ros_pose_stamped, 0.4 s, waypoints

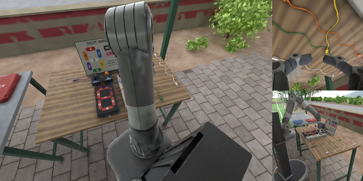R 435 -384 950, 14 -28 -95, 98 19 9, 24, tips 0 -25 158, 30 125 157, 0 23 160, -30 125 157. Base. Head -41 53. Camera -4 109 1560, 46 -39 -80, -65 -76 0
pose: {position: {x: 0.4346, y: -0.3843, z: 0.9498}, orientation: {x: 0.635, y: 0.756, z: -0.062, w: 0.147}}
gripper: {position: 0.0243}
thumb: {thumb_x: 0.0000, thumb_y: -0.0249, thumb_z: 0.1581}
index: {index_x: 0.0303, index_y: 0.1245, index_z: 0.1568}
middle: {middle_x: 0.0000, middle_y: 0.0227, middle_z: 0.1599}
ring: {ring_x: -0.0303, ring_y: 0.1249, ring_z: 0.1567}
base: {forward: 0.0000, left: 0.0000, turn_left: 0.000}
head: {pan: -0.707, tilt: 0.923}

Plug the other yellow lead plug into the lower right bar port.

pose: {position: {x: 0.4812, y: -0.4801, z: 0.9036}, orientation: {x: 0.523, y: 0.770, z: -0.157, w: 0.330}}
gripper: {position: 0.0246}
thumb: {thumb_x: 0.0000, thumb_y: -0.0248, thumb_z: 0.1582}
index: {index_x: 0.0303, index_y: 0.1246, index_z: 0.1568}
middle: {middle_x: 0.0000, middle_y: 0.0226, middle_z: 0.1600}
base: {forward: 0.0001, left: 0.0000, turn_left: 0.000}
